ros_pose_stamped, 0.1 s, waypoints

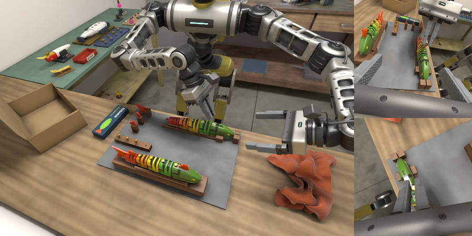R 446 134 127, 13 46 -88, 97 -23 2, 9. L 508 276 165, -12 -92 -38, -99 13 0, 110. Base. Camera 899 217 595, -63 -29 -72, -34 94 -7
right_pose: {position: {x: 0.4458, y: 0.1337, z: 0.1273}, orientation: {x: -0.760, y: -0.602, z: -0.198, w: 0.143}}
right_gripper: {position: 0.0086}
left_pose: {position: {x: 0.5078, y: 0.2764, z: 0.1648}, orientation: {x: 0.548, y: -0.623, z: 0.368, w: 0.418}}
left_gripper: {position: 0.1100}
base: {forward: 0.0000, left: 0.0000, turn_left: 0.000}

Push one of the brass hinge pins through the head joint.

right_pose: {position: {x: 0.4365, y: 0.1490, z: 0.1235}, orientation: {x: -0.749, y: -0.614, z: -0.199, w: 0.148}}
right_gripper: {position: 0.0001}
left_pose: {position: {x: 0.5074, y: 0.2766, z: 0.1648}, orientation: {x: 0.549, y: -0.624, z: 0.367, w: 0.419}}
base: {forward: -0.0006, left: 0.0000, turn_left: 0.000}
